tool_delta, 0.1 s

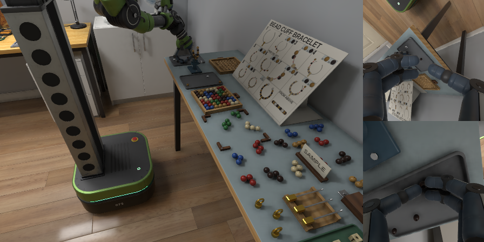R 15 503 1146, -2 100 0, -100 -2 8, 4, tips 0 -11 129, 12 11 131, -12 8 130. L -73 346 1361, 13 87 -48, 52 35 77, 13, tips 0 15 130, 12 -15 131, -12 -14 131. Base. Camera 1308, 0 63 77, 100 0 0

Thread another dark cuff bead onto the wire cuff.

R500500498500500500499t500501500i500499499m500501500 L500500500500500500499t500500500i500500500m500500500 B500500500
